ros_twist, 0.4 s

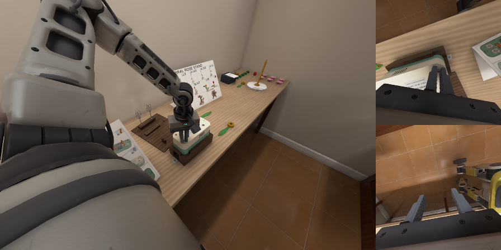R 328 -201 345, 0 0 -100, -100 0 0, 60. L 337 321 150, -1 1 -100, -86 51 1, 8. Base. Head 45 42. Camera 99 59 550, 52 53 -67, 71 -71 0

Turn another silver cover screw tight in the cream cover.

right_twist: {linear: {x: 0.000, y: 0.000, z: 0.000}, angular: {x: 0.00, y: 0.00, z: 0.00}}
right_gripper: {position: 0.060}
left_twist: {linear: {x: -0.001, y: 0.000, z: 0.000}, angular: {x: 0.01, y: -0.02, z: -2.25}}
left_gripper: {position: 0.000}
cmd_vel: {linear: {x: 0.000, y: 0.000}, angular: {z: 0.000}}
head: {pan: 0.00, tilt: 0.00}
